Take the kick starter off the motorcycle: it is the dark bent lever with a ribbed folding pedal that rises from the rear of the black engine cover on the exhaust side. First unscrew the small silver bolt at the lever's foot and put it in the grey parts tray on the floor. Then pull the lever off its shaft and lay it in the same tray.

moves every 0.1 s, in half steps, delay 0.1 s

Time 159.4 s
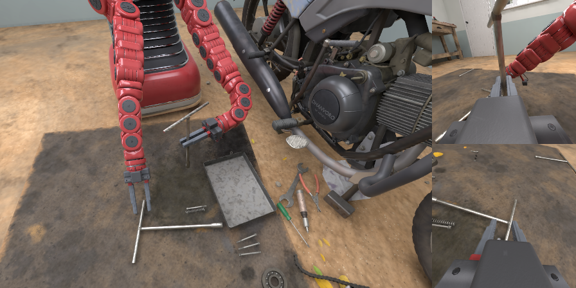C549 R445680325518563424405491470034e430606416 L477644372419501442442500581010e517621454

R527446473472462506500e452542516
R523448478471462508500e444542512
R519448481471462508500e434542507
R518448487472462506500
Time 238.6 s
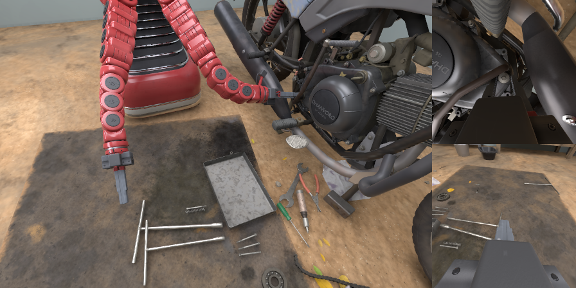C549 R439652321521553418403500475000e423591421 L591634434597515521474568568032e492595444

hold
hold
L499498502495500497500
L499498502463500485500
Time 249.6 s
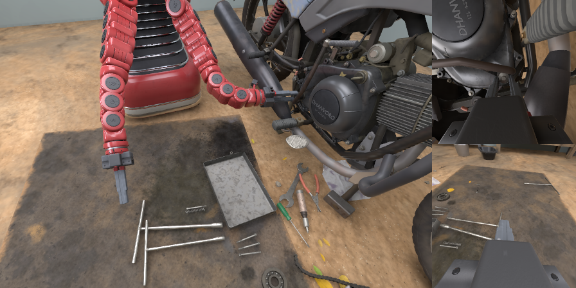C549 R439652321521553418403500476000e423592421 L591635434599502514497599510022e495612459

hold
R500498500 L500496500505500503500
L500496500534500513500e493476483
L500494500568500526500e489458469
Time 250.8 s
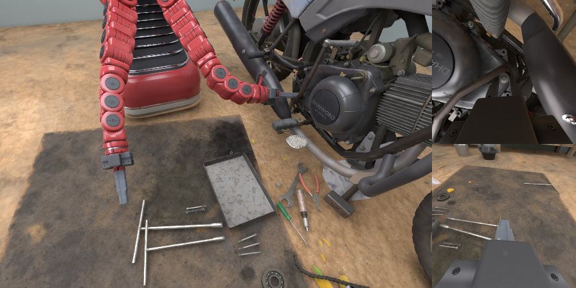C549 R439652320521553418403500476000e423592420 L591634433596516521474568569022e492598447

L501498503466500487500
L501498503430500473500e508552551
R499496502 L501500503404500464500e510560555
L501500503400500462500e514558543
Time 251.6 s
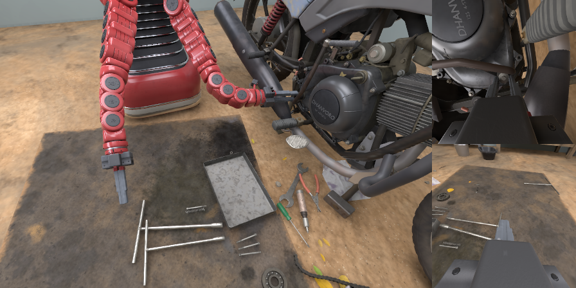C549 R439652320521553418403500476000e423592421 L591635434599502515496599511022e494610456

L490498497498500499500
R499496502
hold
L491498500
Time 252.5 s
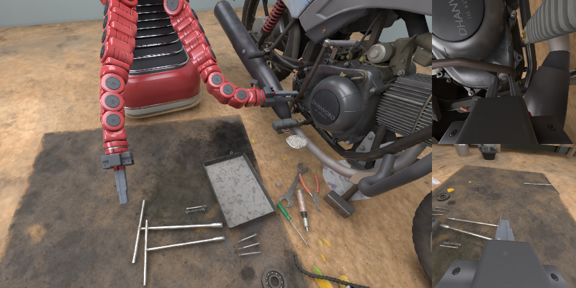C549 R439652321521553418403500476000e423592421 L591635434599502515496599510022e494610456

L501498503
hold
hold
R500498500 L500498500504500502500
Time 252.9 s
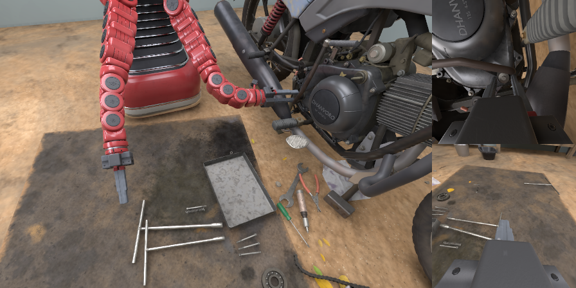C549 R439652321521553418403500476000e423592421 L591635434599502515496599510032e494610456

L500496500534500513500e496482491
L500494500570500525500e494468486
L499492497594502535500
L498492499598500537500
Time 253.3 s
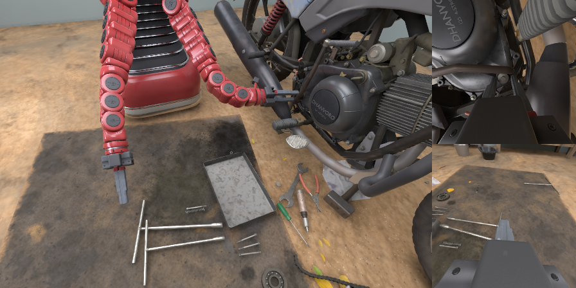C549 R439652320521553418403500475000e423592421 L591635434599506516489595529032e493607455

L497496501571500528500
L497498501536500514468
R499496502
hold
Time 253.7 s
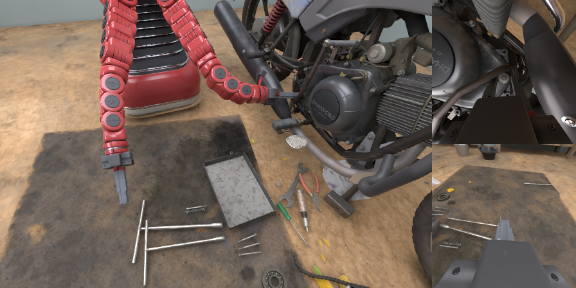C549 R439652320521553418403500476000e423592421 L591634433597515520475568569032e492598447

hold
L500498500496500498500
L499498502468500488500
L501498503434500475500
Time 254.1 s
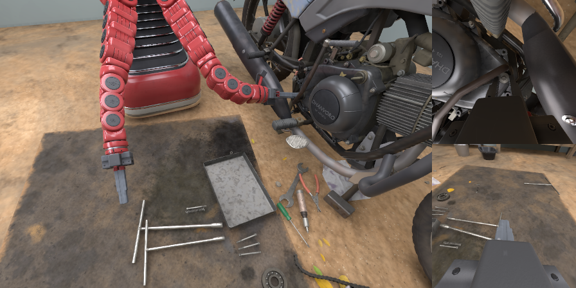C549 R439652321521553418403500475000e423592421 L591634434597515520475570568022e492599448

L501500503407500466500e515566564
L499500502399500464500e517562549
L499500502424500472500e510540528
L497498501460500486500
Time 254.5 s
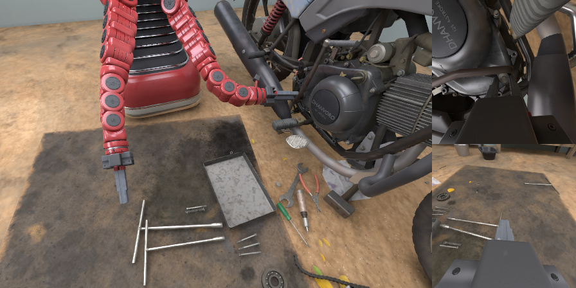C549 R439652321521553418403500475000e423591421 L591635434599504515493598520022e494610457

L494498499
L492498498
L490498497
hold
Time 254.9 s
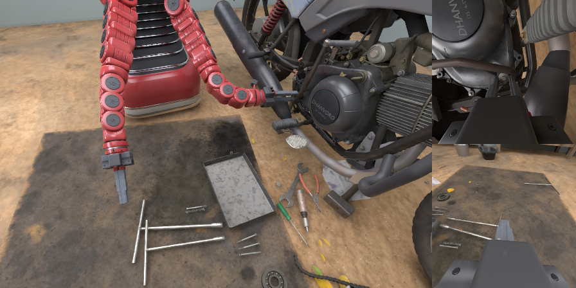C549 R439652321521553418403500475000e423592421 L591635434599502515496599510022e494610457

hold
L496498500
L499498502498500499510
L501498503
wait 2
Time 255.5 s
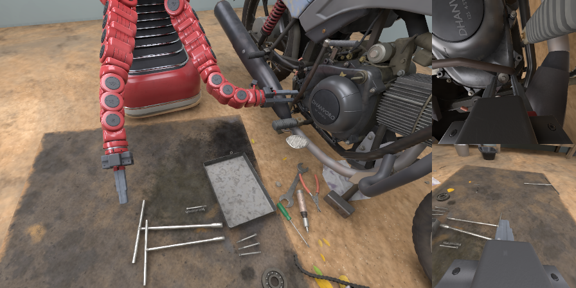C549 R439652321521553418403500476000e423592421 L591635434599502515496599510032e494610457

R500498500 L500496500505500503500
L499496502536500514500e497484496
L500494500570500525500e495470488
L501492498594502535500
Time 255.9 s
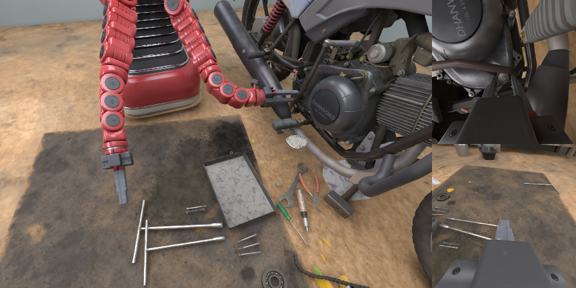C549 R439652320521553418403500476000e423592421 L591635434599504515494598516032e494609457

L501494498598500537500
L497496501571500528500
R501498503 L496498498536500514468
hold
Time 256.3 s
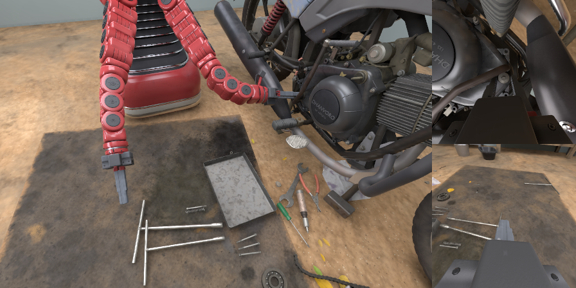C549 R439652320521553418403500475000e423592421 L591634434597515520475569568032e492599448

hold
R500496500
L500498500494500499500
L499498502465500489500
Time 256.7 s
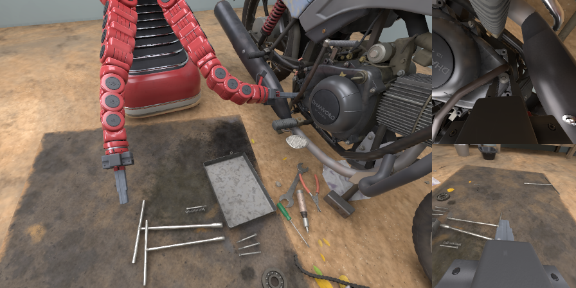C549 R439652321521553418403500475000e423592421 L591634434597515521475568569022e492599447

L499498502430500475500e507548548
L499500502406500465500e510558550
L499500502400500462500e512554538
L497500501428500474500
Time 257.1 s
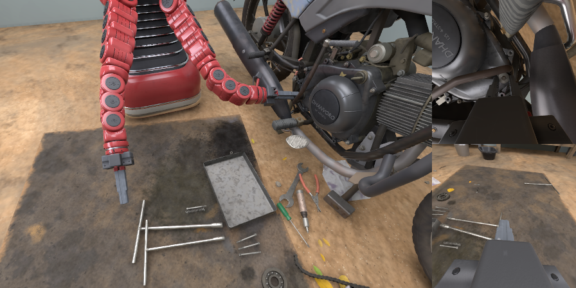C549 R439652321521553418403500475000e423592421 L591634434598509516485590541022e493605454

L497498501462500487500
L494498499
L490498497
hold
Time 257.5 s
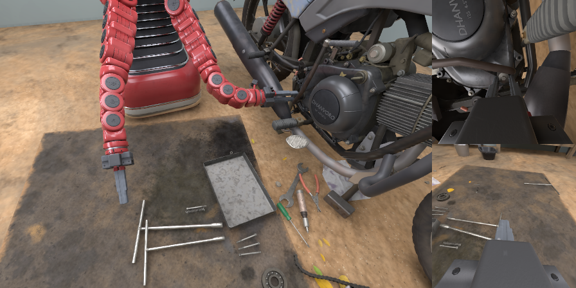C549 R439652320521553418403500476000e423591421 L591635434599502515497599510022e494610457

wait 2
L496498500
L499498502502500501510
hold
L500498500
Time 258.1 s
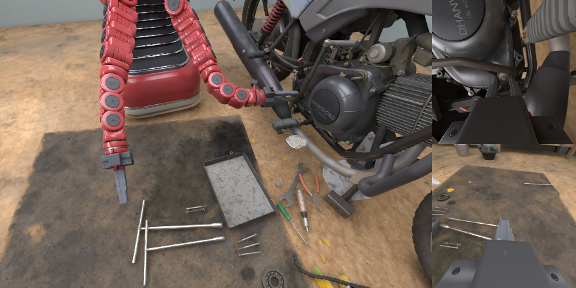C549 R439652321521553418403500476000e423592421 L591635434599502515496599510026e494610457

L502496501500500500500
R499498502 L502496501505500503500
L501496503538500513500e493480492
L499494502572500526500e491466478
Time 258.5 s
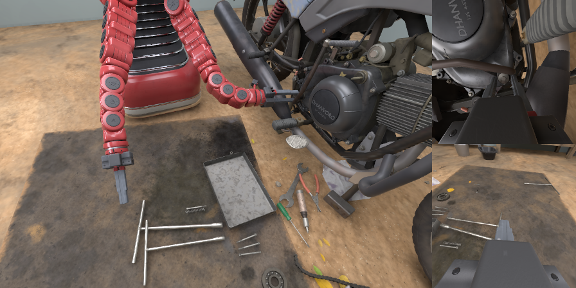C549 R439652321521553418403500475000e423592421 L591635434599503515495599512032e494610457

L498494499596500536500
L498492499598500537500
L498496499568500526500
R500498500 L498498499534500513468
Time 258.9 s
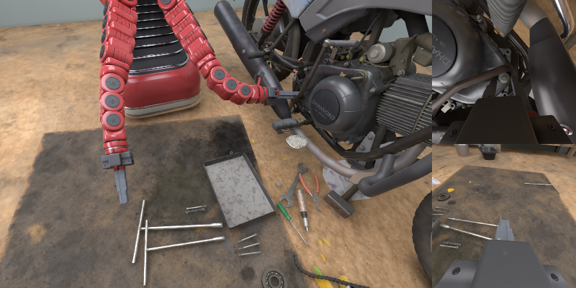C549 R439652321521553418403500475000e423592421 L591634434597514520476571566032e492599447

hold
hold
hold
L499496502492500498500
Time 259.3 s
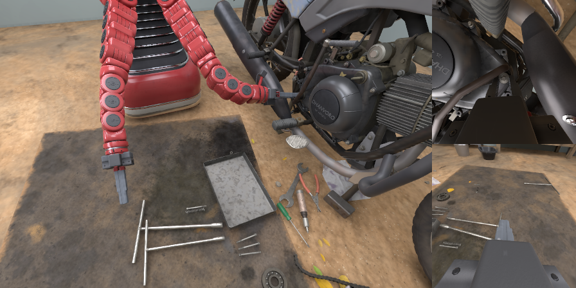C549 R439652320521553418403500476000e423592421 L591634433597515521475568569022e492598447

L499498502462500487500
L499498502426500473500
L499500502402500463500e510564559
R499496502 L499500502402500463500e513556540
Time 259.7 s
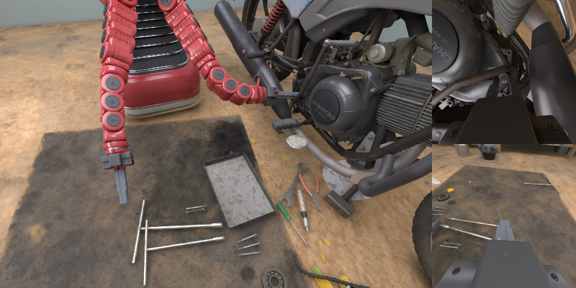C549 R439652321521553418403500475000e423592421 L591634434598510517483587547022e492602451

L497500501431500476500
L495498502465500489500
L494498499
L490498497
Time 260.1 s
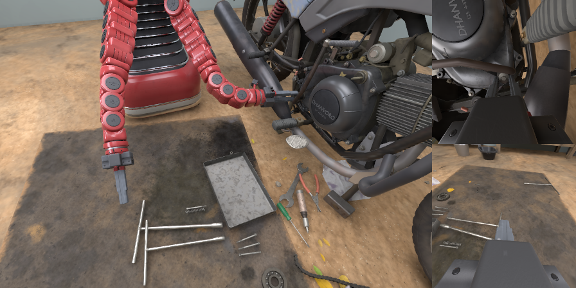C549 R439652321521553418403500476000e423592421 L591635434599502514496599510022e494610457

hold
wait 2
L496498500
L499498502502500501510
hold
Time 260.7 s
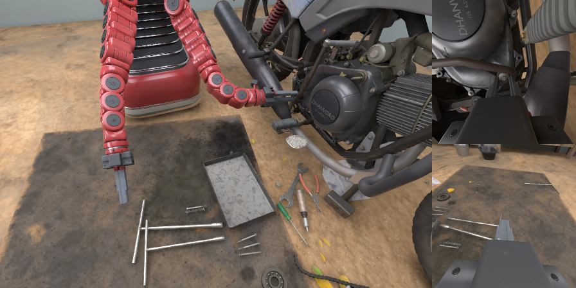C549 R439652321521553418403500475000e423592421 L591635434599502514496600509022e494610457

R500498500 L499498502
hold
L502496501506500501500
L502496501537500512500e494480486
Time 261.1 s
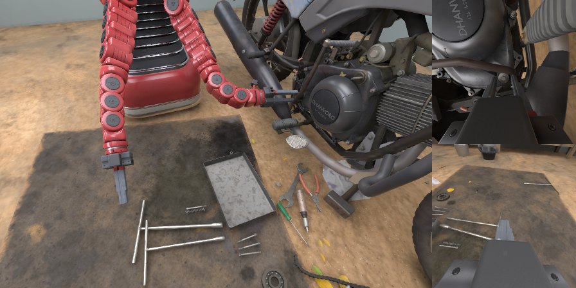C549 R439652320521553418403500476000e423592421 L591635434599502514496599510032e494610457

L500494500569500524500e487460473
L498492499593500534500
L497492501598498537500
L496496498570500529500
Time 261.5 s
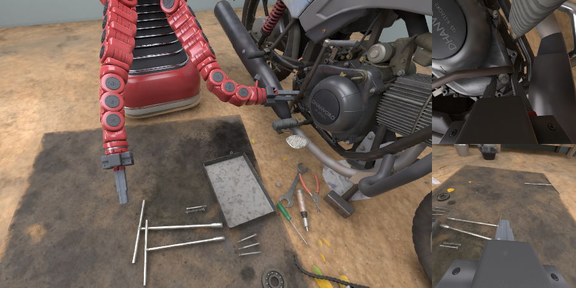C549 R439652321521553418403500475000e423592421 L592634434598510517482584551032e492600449

L499496497535500516468
hold
hold
hold
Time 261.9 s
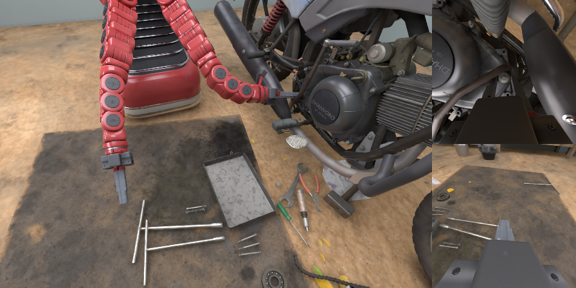C549 R439652320521553418403500476000e423592421 L591634434597515521474568569032e492596445

hold
hold
L500498500496500498500
L499498502466500487500
L499500502430500473500
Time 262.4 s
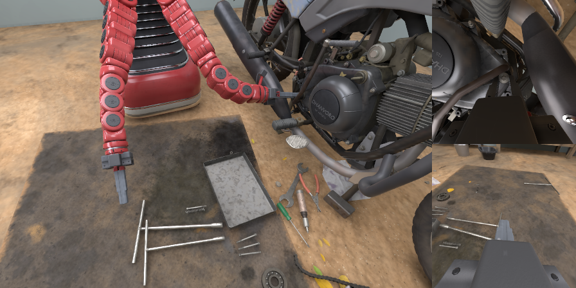C549 R439652320521553418403500476000e423592421 L591634434597516521474568568022e492596445

L499500502404500464500e508570563
L499500502400500462500e515564550
L497500501428500474500e511542531
L496498503462500487500
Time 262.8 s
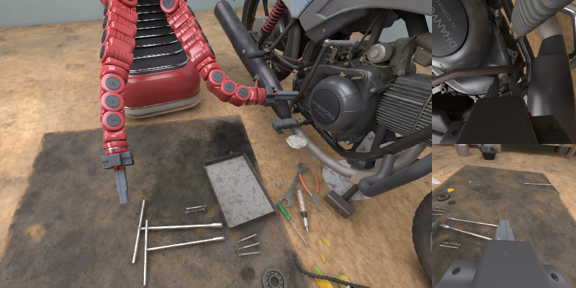C549 R439652321521553418403500475000e423592421 L591635434599504515493598519022e493608455

R499498502 L494498499
L492498498e493500496
hold
hold
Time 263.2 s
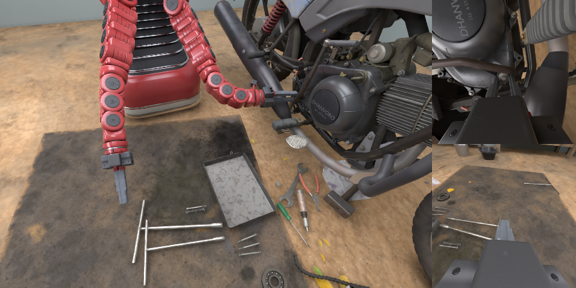C549 R439652321521553418403500475000e423592421 L590635433599502514496599509022e493610456

hold
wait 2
L496496500
L491496500
L481496497
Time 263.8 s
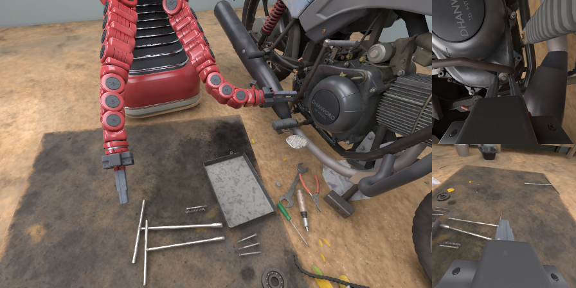C549 R439652321521553418403500475000e423592421 L590635433599502515496599510022e493609456

L474494498
L467490499
L463486501
L461482502
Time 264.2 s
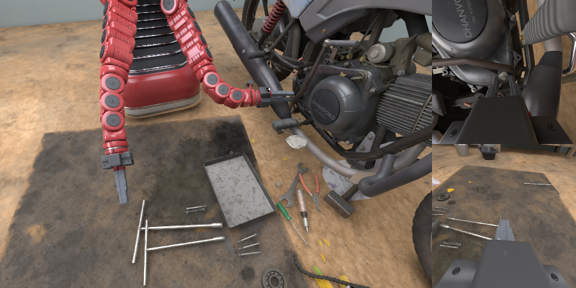C549 R439652321521553418403500475000e423592421 L586634433599502514496599510022e489608456

L460480500
L460480500
L459482497
L459488488495500509500
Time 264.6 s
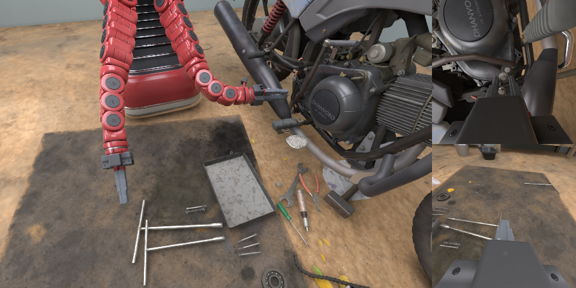C549 R439652321521553418403500475000e423592421 L579632432599502514496599510022e480604453

L452500471489502517500
L447510455484502528500
L443520435481504533500
L449528424479506536500
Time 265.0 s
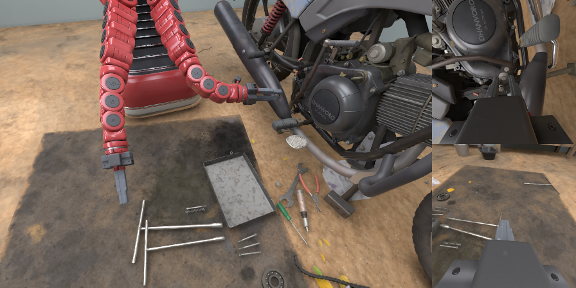C549 R439652321521553418403500475000e423592421 L570631428598512513487599504022e472596448

L456536415478506538500
L461540410476506537500
L462538408476506537500
L463536409477508536500
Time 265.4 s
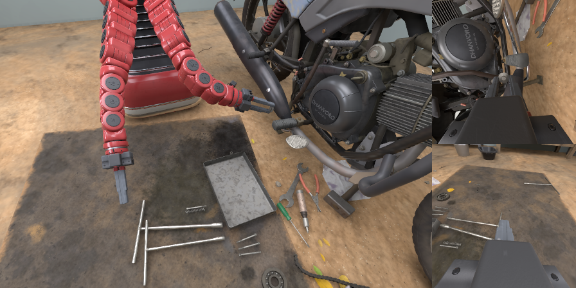C549 R439652321521553418403500476000e423592421 L561639411592539506462592490022e470585438

L462536407476508537500
L461540410476508537500
L458540416476508537500
L455542430478508538500
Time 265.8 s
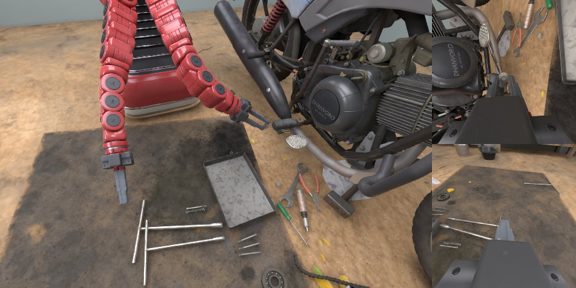C549 R439652321521553418403500475000e423592421 L554645396583556497444581481022e473580433

L449546438478508538500
L446548452478506538500
L441552461476506537500
L439554475477506540500
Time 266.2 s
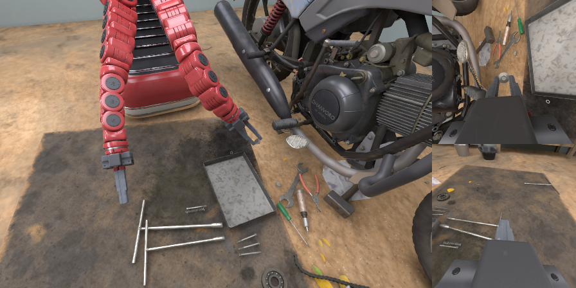C549 R439652321521553418403500475000e423592421 L544654382565574483425560473022e478573427

L437558483477506540500
L434560489477508540500
L432560492477508540500
L430560496478506538500
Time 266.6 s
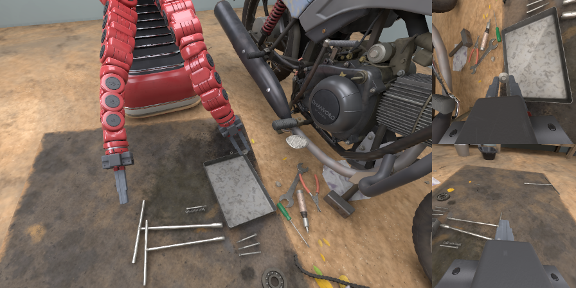C549 R439652321521553418403500475000e423592421 L533665378546583469412537469022e483571427

L430558496478506538500
L429564498478506538500
L435568500479506536500
L444574508484506528500
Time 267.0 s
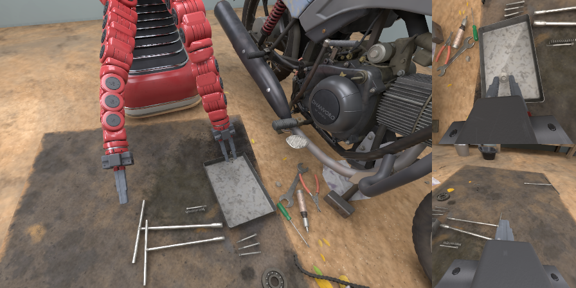C549 R439652321521553418403500475000e423592421 L521677377526586457406512468022e491575428

L457574514491504518500
L468570519
L477560518497502505500
R500496500 L485540512
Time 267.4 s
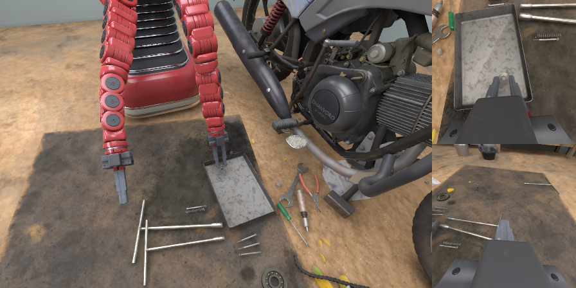C549 R439652321521553418403500476000e423592421 L514688378516586452405501470022e493584430

L489526512
L494510504500500500500
R499498502 L497502501
hold
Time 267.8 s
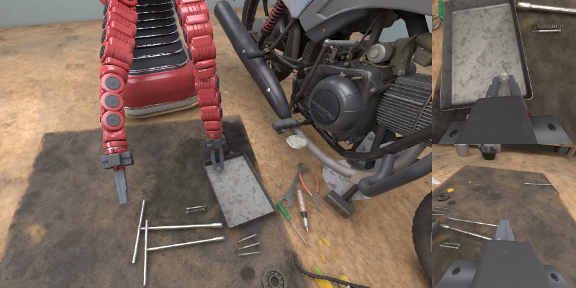C549 R439652320521553418403500475000e423592421 L512694380515586451404500470022e493590433

hold
hold
hold
L500502500
L499506502
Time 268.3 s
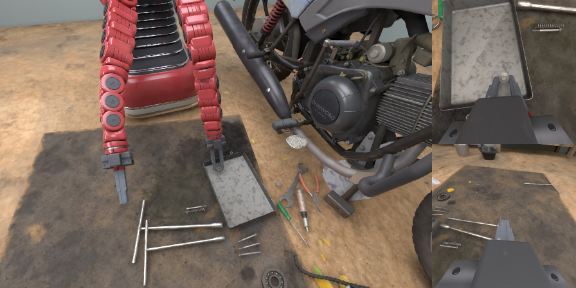C549 R439652321521553418403500475000e423592421 L512694380515586451405500470022e492590433

L501508503
L500510504
L498510504
L496510503
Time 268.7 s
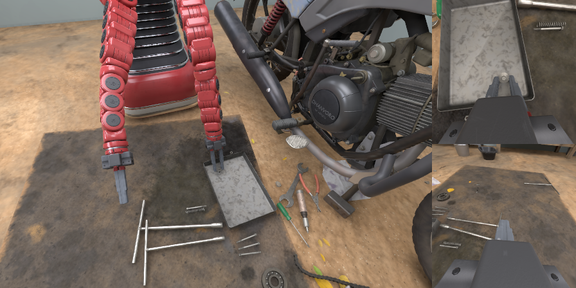C549 R439652321521553418403500475000e423592421 L512696380515586451405500470022e493592434

L499508502
L500498500
hold
hold
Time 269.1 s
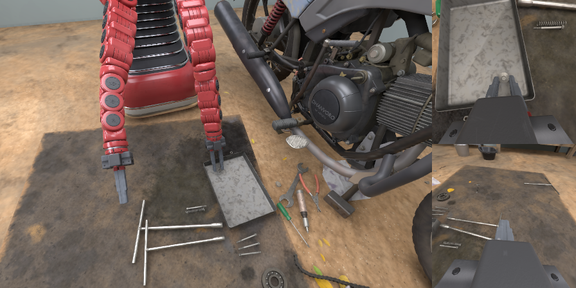C549 R439652321521553418403500476000e423592421 L512697380515586450405500470022e493593434

hold
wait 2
L499498502500500500514
hold
hold
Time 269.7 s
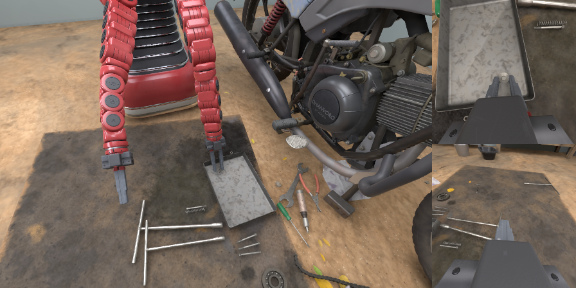C549 R439652321521553418403500475000e423592421 L512697380515586451405500470022e493593434

L500496500
L500492500
L500484500
L500474500
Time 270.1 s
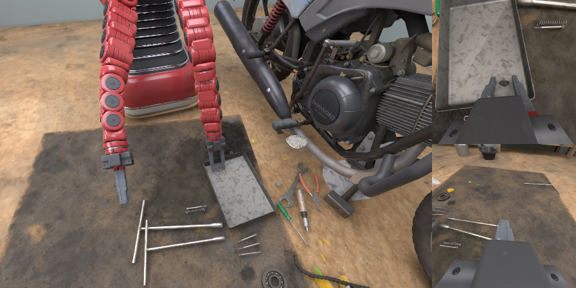C549 R439652321521553418403500475000e423592421 L512696380515586451405500470036e493592433

L500462500
L501460498
L496470498
hold
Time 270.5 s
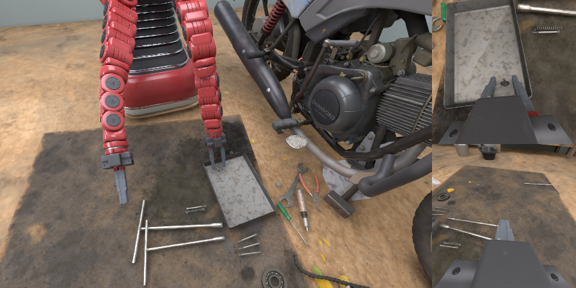C549 R439652321521553418403500475000e423592421 L512691380515586451404500470036e492586431

L500496500
hold
hold
R499494502 L500494500
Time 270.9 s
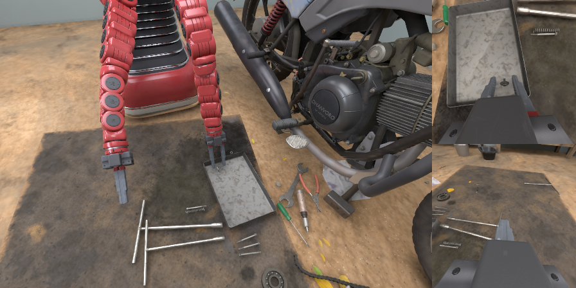C549 R439652321521553418403500475000e423592421 L512690380515586451405500470036e492585431

R499484502e501488498 L500484500e500490500
R500470500e501474498 L498470499e500476500
R500452500e501458498 L500452500e500458500
R500440500e503446499 L500440500e501444498
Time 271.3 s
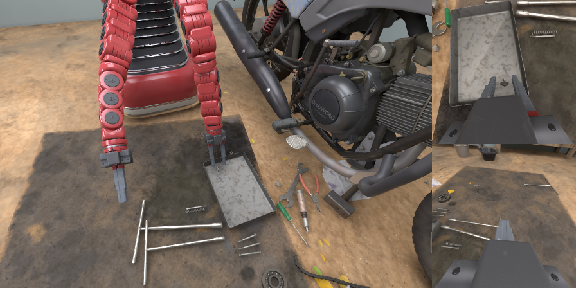C549 R439649321521553418403500475000e423589421 L512686380515586451404500470036e492582431

R499438502e503444499 L500438500e501442498
R499444502e501448498 L499446502e500450500
R499448502e501452498 L499450502e500454500
R500452500e499456497 L499454502e500458500
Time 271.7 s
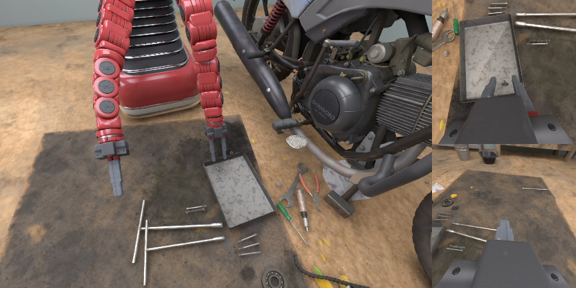C549 R439638321521553418403500475000e423579421 L512676380515586451405500470036e492572430

R502454501e501458498 L500454500e500458500
R500456500e499460497 L499456502e500460500
R499458502e498460499 L500456500e500462500
R499464502e495468497 L500466500e500472504
